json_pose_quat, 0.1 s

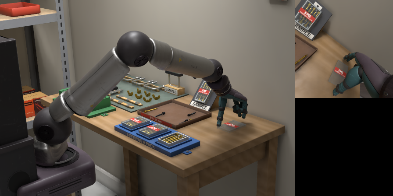R 670 -167 33, 1 0 -100, 100 -2 1, 96, tips 15 -12 123, 24 106 124, 6 107 125, -10 40 66, -21 39 59. Base. Camera -537 -1192 653, 60 74 -32, 77 -64 -4
{"arm": {"position": [0.670, -0.167, 0.033], "rotation": [0.004, 0.716, 0.698, 0.005], "gripper": 0.096, "thumb": [0.015, -0.012, 0.123], "index": [0.024, 0.106, 0.124], "middle": [0.006, 0.107, 0.125], "ring": [-0.010, 0.040, 0.066], "little": [-0.021, 0.039, 0.059]}, "base": [0.000, 0.000, 0.000]}

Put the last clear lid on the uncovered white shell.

{"arm": {"position": [0.673, -0.168, 0.017], "rotation": [0.007, 0.713, 0.702, 0.004], "ring": [-0.010, 0.040, 0.065], "little": [-0.021, 0.039, 0.060]}}
